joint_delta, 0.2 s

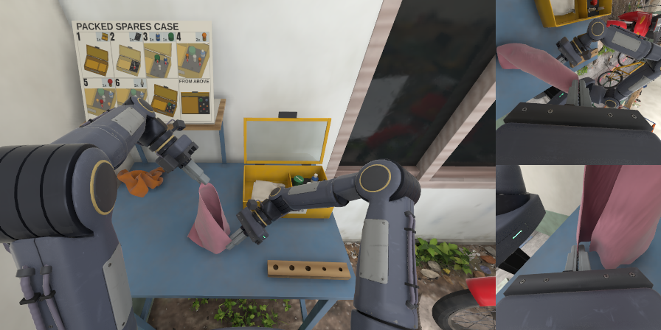R joints 5 59 19 94 27 56 -127, 393 61 56, -44 77 -46, 87 50 0, 2. L joints -38 31 -55 80 42 100 -32, 449 119 295, -22 -65 -73, -23 -69 68, 2. Torso joints 475. Base. Head 0 41. Camera 57 0 696, 75 0 -66, 0 -100 0

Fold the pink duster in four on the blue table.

R500500500500500500500498 L500500500500500500500499 B500500500
